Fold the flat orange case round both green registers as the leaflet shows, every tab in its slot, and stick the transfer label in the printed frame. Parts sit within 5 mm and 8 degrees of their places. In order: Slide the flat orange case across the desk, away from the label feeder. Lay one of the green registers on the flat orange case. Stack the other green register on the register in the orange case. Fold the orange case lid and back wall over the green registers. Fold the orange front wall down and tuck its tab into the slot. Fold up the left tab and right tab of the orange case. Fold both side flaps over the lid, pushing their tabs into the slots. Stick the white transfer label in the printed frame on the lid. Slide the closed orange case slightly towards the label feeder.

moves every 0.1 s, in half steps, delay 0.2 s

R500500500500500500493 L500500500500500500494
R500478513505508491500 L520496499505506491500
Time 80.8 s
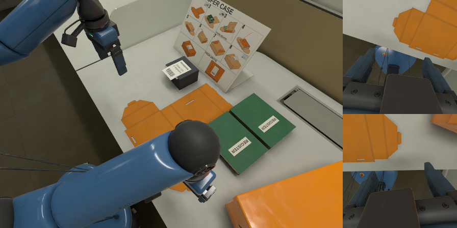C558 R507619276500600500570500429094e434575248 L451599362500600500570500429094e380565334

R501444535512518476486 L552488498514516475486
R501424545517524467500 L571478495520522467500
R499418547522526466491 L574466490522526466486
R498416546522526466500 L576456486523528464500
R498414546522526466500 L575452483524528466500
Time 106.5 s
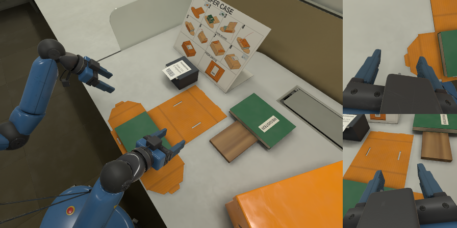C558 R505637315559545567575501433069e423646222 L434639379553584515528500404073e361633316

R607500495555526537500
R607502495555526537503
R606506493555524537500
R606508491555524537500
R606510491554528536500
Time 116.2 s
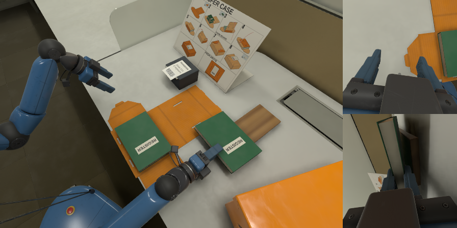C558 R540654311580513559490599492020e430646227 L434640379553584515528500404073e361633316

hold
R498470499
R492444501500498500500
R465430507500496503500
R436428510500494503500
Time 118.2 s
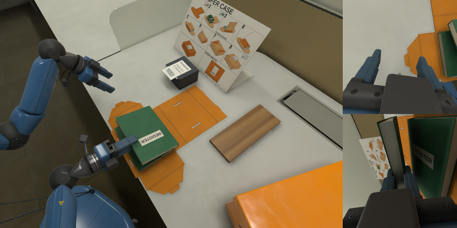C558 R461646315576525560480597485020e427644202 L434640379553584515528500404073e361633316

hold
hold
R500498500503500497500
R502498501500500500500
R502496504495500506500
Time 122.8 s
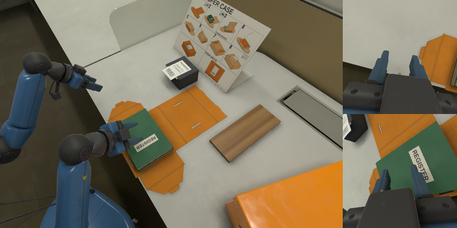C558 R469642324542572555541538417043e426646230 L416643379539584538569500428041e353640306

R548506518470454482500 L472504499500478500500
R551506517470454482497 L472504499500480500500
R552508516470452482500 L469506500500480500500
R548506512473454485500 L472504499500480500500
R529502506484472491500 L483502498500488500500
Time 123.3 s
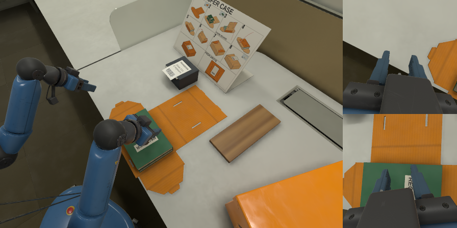C558 R483644329531582549579507438040e435643243 L408644379531584545582500443041e350641302

R509500502
hold
hold
hold
hold
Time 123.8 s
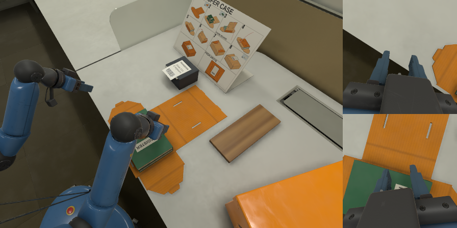C558 R487644330528584547586500448040e438642247 L406645379529584546585500448041e349642301

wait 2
B502503492
B505508478
L499500502500498500500 B508514463
L500502503 B510518450
B512521440
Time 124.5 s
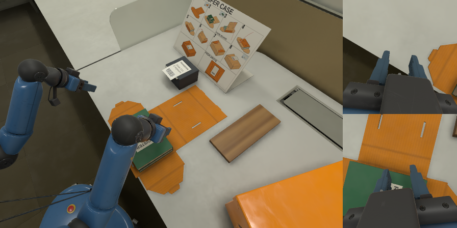C558 R491644325531584545582500443040e437642246 L413644380531584545582500443041e351642305

B514522435
B515523432
L500500500 B515523432
B513521438
B511518448
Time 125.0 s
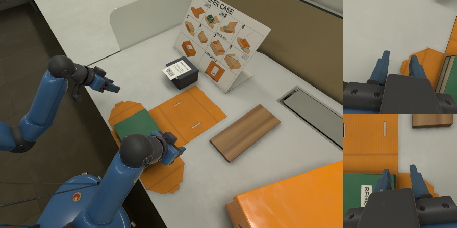C558 R504644305541584536565500424040e432642241 L442645377541584536566500425041e364642320

B508514460
B505509474
B502503489
hold
hold
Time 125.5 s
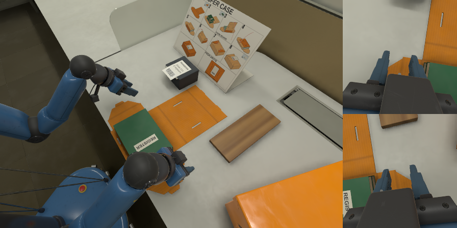C558 R509644294546584530555500416040e429642240 L457645373545584530555500417041e372642327

hold
hold
hold
hold
hold
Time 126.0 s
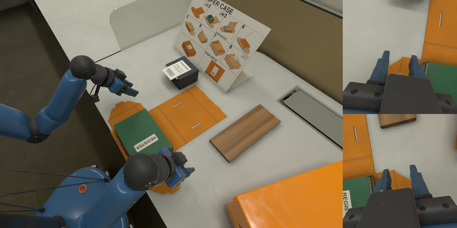C558 R509644294546584530555500417040e429642240 L457645373545584530555500417041e372642327

R521510547506500500500 L551510496498500496500
R540520595510498498500 L602520495498502490500
R547524614511498499500 L622524497498502490500
R547526614511498499500 L620526498496502489500
R548526610513498498500 L618526501498500487500
R550526604514498496500 L613526510499500486500
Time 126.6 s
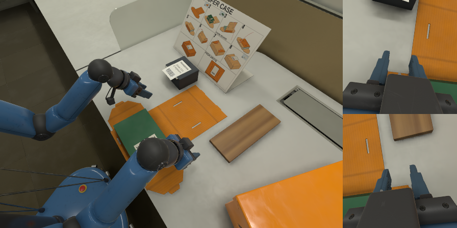C558 R517649313546581536556505417040e436637249 L478649372550582528554495416041e384637329

R559536591513500498500 L599534532499498486500
R566546573510502498500 L579542552499496489500
R543538542505502497500 L545536539500496494500
R512526513 L514524512500498497500
R497518500 L498518499
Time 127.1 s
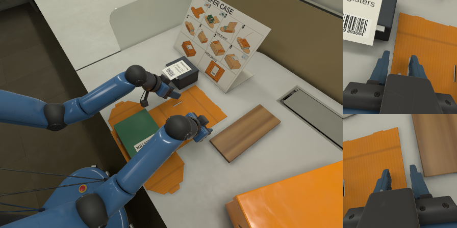C558 R532658336547577543556512418040e446629259 L503658379558577528555489417041e396629334

R496516499 L498516496
R499512502 L501510498
hold
L500508500
hold
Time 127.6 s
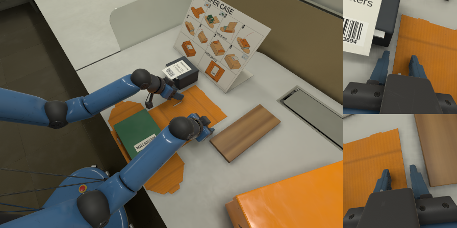C558 R533662338549576544556512418040e446629260 L505663380558576529556488418041e397628334

R500506503502500501500 L501506498
R498504509 L505504494
R494502516 L512502489
R492502519 L515502486
R493502515 L510502488
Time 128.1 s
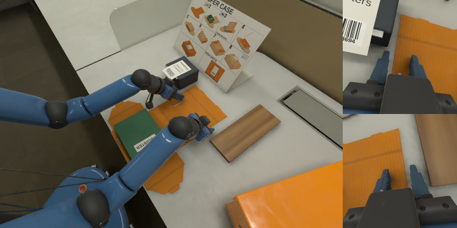C558 R532662340549576543555512418040e446629261 L506663379558576529556488418041e398628334

R495498509 L507498492
R496494507 L505494494500500497497
R496484505505500497500 L504484495501500493500
R495470503508500494500 L501470493503500490500
R489448501510500488500 L496448489507500485500
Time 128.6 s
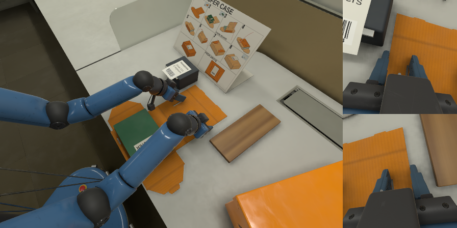C558 R532661341550575543555511417041e445629261 L507661378559575530556489418040e398628333

R483430496516502482500 L490430484513500479500
R471416488520502477500 L480416477515498473500
R460408482521502473500 L468408470516496472500
R450410475522502471500 L456410462518498470500
R441418468522502471500 L448418456517498467500
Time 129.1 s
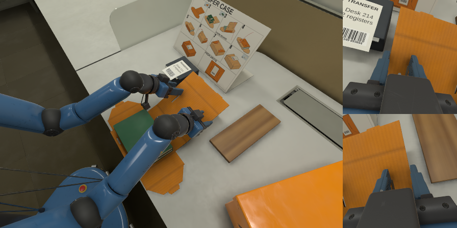C558 R527643337564558551555511417041e436636254 L502643375570558541557489418040e389635328

R433430464521504473500 L441430452516498469500
R438446468520502477500 L446446456514498475500
R483486498507498495500 L492486485502500494500
R536528528493496515500 L540526521490504512500
R568558532485494527500 L556558551480506523500
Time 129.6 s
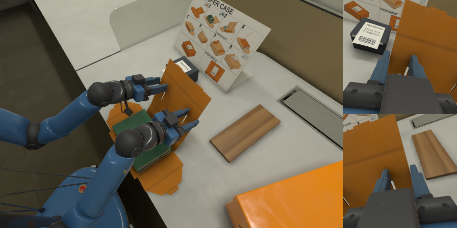C558 R514628329575536555555511417041e423643243 L489628366579537549556489418040e373642321

R578568517485496529500 L543566563481506526500
R571552488495504533503 L508550555487502518500
R560530467508512536505 L480528538494500510500
R546510471526526543500 L468518531496500507500
R533500486538538554509 L468518528496500507500
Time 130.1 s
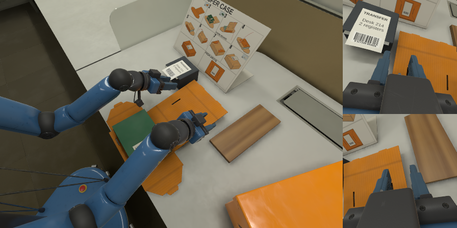C558 R534643330561560551549522416040e440635252 L496642380571557541556488418039e384637329

R528502495541542556500 L463520516499500507500
R527504497540544558503 L453520499502500507497
R524504494540544558500 L445518490500500506500
R519504493538544557504 L445516487500498506500
R519506493537544558500 L449516483500498506495
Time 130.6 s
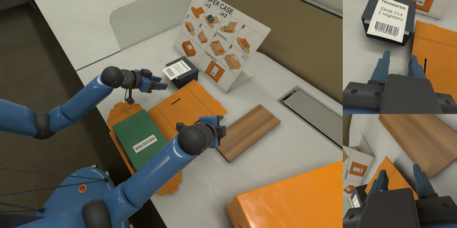C558 R542644328547569555491566425052e451629254 L484648383568562540557491418039e377640328

R520508496537544558503 L453516478500500506497
R518508497537544558500 L451518477500502506500
R517506496536546560504 L450518475500502506500
R514506496536546560500 L451518474499500507500
R513506498536544560503 L451516474501500508497
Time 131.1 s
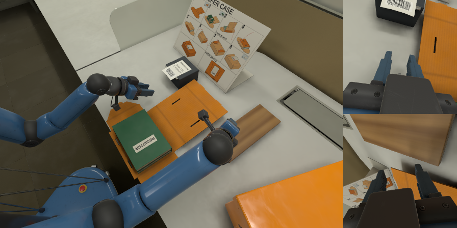C558 R547646327532571563428561468063e460623253 L470652377564565540557495418033e365644322

R511506502536544560500 L454516474
R510506503536544560503 L454518474500502506500
R505508507536544560500 L456518475499502507500
R502506510536542560500 L461516477500500506500
R495506515537540561500 L463516479499500504500
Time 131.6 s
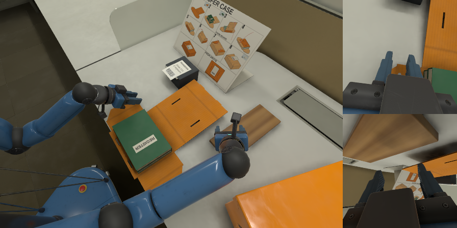C558 R550648328522562575403511520069e464620251 L457657370561569540556498417030e353646317

R492506519539538562500 L464518480499500504500
R481508526540534564500 L479516487
R468506534540530564500 L494514495
R458506540542524565500 L500512500
R452506540540520564500 L499512502
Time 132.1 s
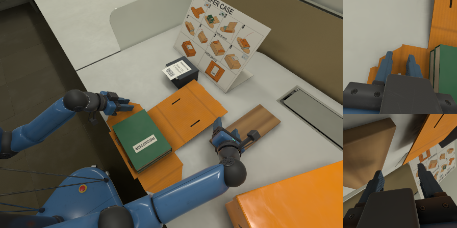C558 R546650334518544588428445542069e462622249 L450662365559570540556500417030e346646314

R469502524524510539500
R491500508
hold
hold
hold
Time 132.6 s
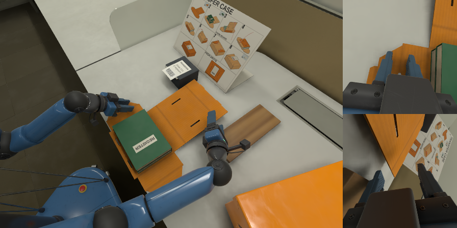C558 R539651340514531594453419534069e459625250 L450662366559570540556500417030e345646314

hold
R483508517
R465512531501500498497
R465490525502492494500
R474458506505480488500
R475444489508468481500
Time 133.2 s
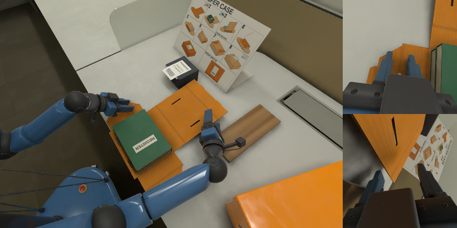C558 R534652344514530594451419533069e456627251 L450662366559570540557500417030e345646314

R473440479511458475481
R470440474511454472500
R465444470511454472484
R462448467511454472500
R461452466511454472489
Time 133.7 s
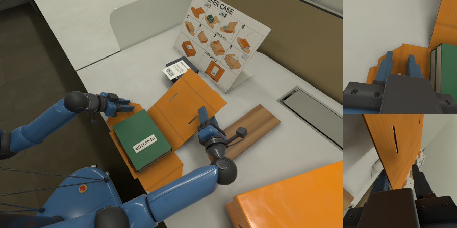C558 R528638340490523597430429510047e461623250 L450662365559570540556500417030e345646314

R459456465511454472500
R455460464512454474488 L500506500
R452466461512454474500
R450470460512456471493
R447474460517468465500
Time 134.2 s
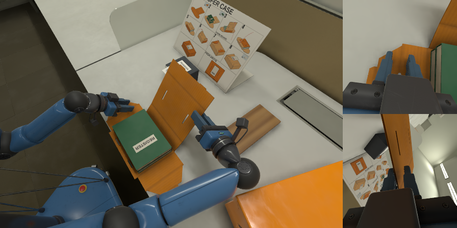C558 R515625329453521586418453466013e469616249 L450662366559570540556500417030e345646314

R443478459521480460500
R440484459525490458500
R440490459529498457500
R442498460529500457495
R443506462531498458500
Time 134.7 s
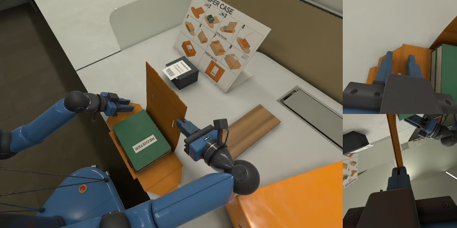C558 R500619318445526579417494444003e459627244 L450662366559570540556500417030e345646314

R449514464531498458500
R451520465532500456500
R454528468532500456500
R459532470531498455500 L498500499499502502500
R463538473531498455500 L492466493500506500500
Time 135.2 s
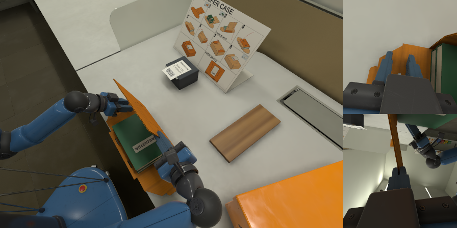C558 R486621308455524586423539448002e443638236 L450662366559570540556500417030e345646314

R466542476532500456500 L487424484505512494490
R469546478532500456500 L487400463514530481500
R472550481529498457500 L488398440522550469481
R477554483529498457500 L498416411524560466500
R481556486531500455500 L507440387523562467478
